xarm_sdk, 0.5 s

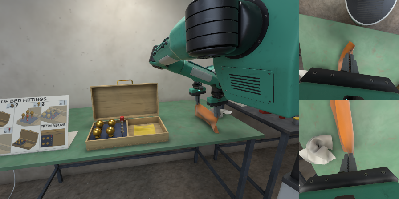R 642 -241 116, -2 -12 -99, 22 97 -12, 3. L 406 -186 117, -2 -11 -99, 22 97 -11, 3. Base. Camera -210 522 494, 88 -37 -30, -40 -92 -2
right.set_servo_cartesian([642.2, -241.1, 116.4, -173.0, 0.5, 167.1])
right.set_gripper_position(20)
left.set_servo_cartesian([406.4, -186.3, 117.4, -173.8, 0.2, 167.4])
left.set_gripper_position(21)
base.move(0.0, 0.0, 0.0)

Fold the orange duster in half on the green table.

right.set_servo_cartesian([650.6, -205.2, 85.4, -166.4, 0.8, 167.0])
right.set_gripper_position(42)
left.set_servo_cartesian([415.2, -151.3, 86.0, -167.3, 0.1, 167.4])
left.set_gripper_position(44)
base.move(-0.2, 0.0, 0.0)
